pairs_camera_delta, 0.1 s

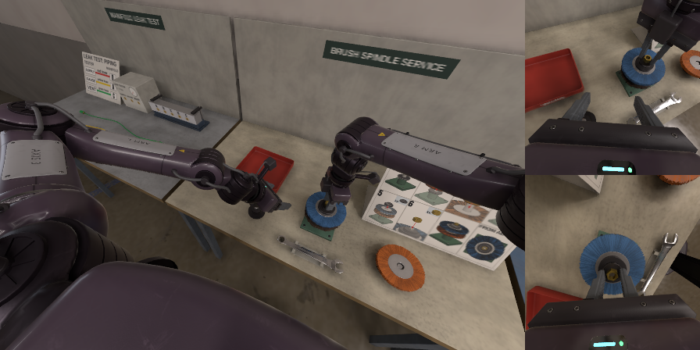R 222 91 660, 0 64 77, -6 77 -64, 27. L 51 67 630, 56 19 81, 55 64 -53, 80. Base. Camera 706, 0 -64 -77

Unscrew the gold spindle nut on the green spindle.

R: position x=+0 y=+0 z=+0 rotation rx=-0.1 ry=+17.8 rz=+21.1 | L: position x=+0 y=+0 z=+0 | base forward=+0 left=+0 turn_left=+0.0
